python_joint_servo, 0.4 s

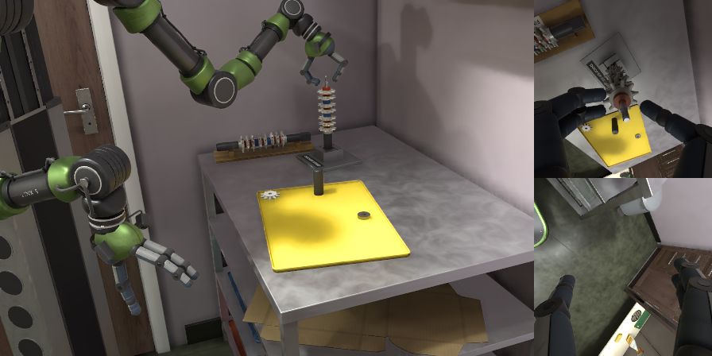R joints 4 -35 140 0 -110 1, 304 -238 904, 57 -6 -82, 82 -7 57, 126, tips 0 -75 146, 12 74 147, -12 74 147. L joints 56 32 92 40 -93 135, 487 658 1052, 15 -1 -99, 99 -5 15, 40, tips 0 29 130, 12 -28 131, -12 -28 131. Torso joints 660. Base. Camera 699 -939 1435, -24 89 -39, 97 22 -7
right.servo_j([0.071, -0.617, 2.452, -0.001, -1.924, 0.021])
right.gripper.move(0.126)
right.move_thumb(0.000, -0.075, 0.146)
right.move_index(0.012, 0.074, 0.147)
right.move_middle(-0.012, 0.074, 0.147)
left.servo_j([0.971, 0.557, 1.604, 0.699, -1.615, 2.350])
left.gripper.move(0.040)
left.move_thumb(0.000, 0.029, 0.130)
left.move_index(0.012, -0.028, 0.131)
left.move_middle(-0.012, -0.028, 0.131)
torso.move(0.660)
base.move(0.000, 0.000, 0.000)

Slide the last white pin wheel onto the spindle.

right.servo_j([0.075, -0.617, 2.452, -0.001, -1.923, 0.016])
left.servo_j([1.001, 0.651, 1.496, 0.712, -1.628, 2.313])
left.gripper.move(0.048)
left.move_thumb(0.000, 0.033, 0.130)
left.move_index(0.012, -0.032, 0.131)
left.move_middle(-0.012, -0.032, 0.131)
